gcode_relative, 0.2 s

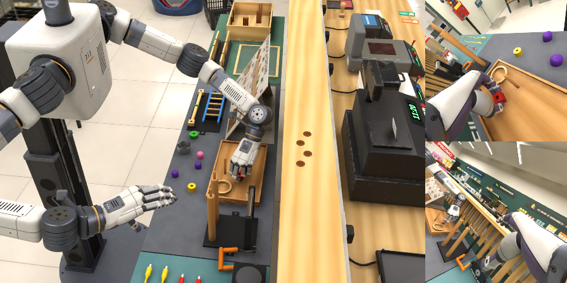R 399 -421 1113, 49 42 -77, 59 49 64, 96, tips 15 -12 123, 21 106 124, 4 106 125, -13 107 122, -28 104 102. L 567 8 842, 0 0 -100, 42 91 0, 22, tips 15 -28 124, 24 -65 125, 6 -65 125, -10 -40 66, -21 -39 60. Camera 659 -1074 1887, -13 76 -64, 99 15 -2

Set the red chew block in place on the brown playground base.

T2 G91 G1 X-0.1 Y0.0 Z0.5 A0.0 B0.0 C0.0 S4.5
T2 M100 (thumb) 1.5 -13.9 -3.7
T2 M100 (index) -0.5 6.3 -1.4
T2 M100 (middle) 0.1 6.2 -1.8
T2 M100 (ring) 0.0 0.0 -3.0
T2 M100 (little) 0.5 0.3 -2.9
